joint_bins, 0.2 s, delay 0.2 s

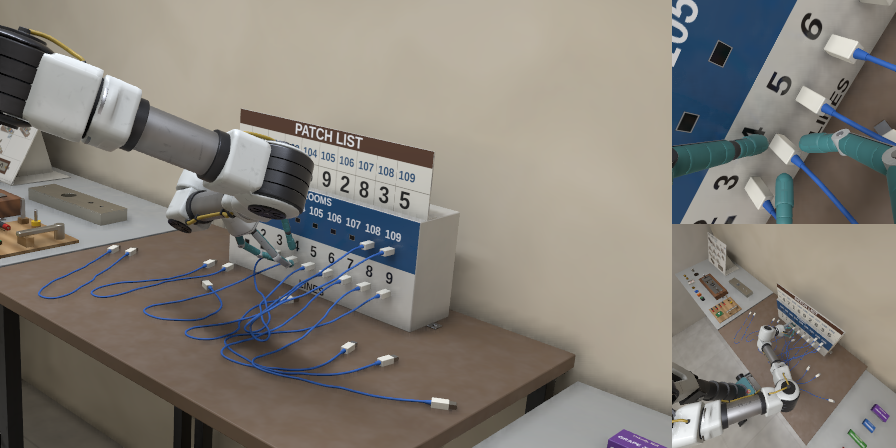R joints 68 29 -105 101 12 -69 -81, 705 -38 79, 76 -1 -65, -65 1 -76, 30, tips 0 -22 200, 19 10 200, -18 11 199. Torso joints 453. Base. Camera -512 -1253 646, 72 64 -28, 68 -73 7

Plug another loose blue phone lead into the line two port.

128 112 128 120 132 129 123 45 128 128 128 128 128 128 128 128 128 128 128 128 128
